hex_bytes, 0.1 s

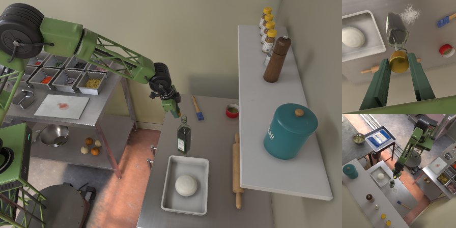R -4 820 714, 27 96 5, 9 -7 99, 31. Camera 1141, -3 75 66, 100 4 0

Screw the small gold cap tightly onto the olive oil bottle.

7D1802857800800800FFF
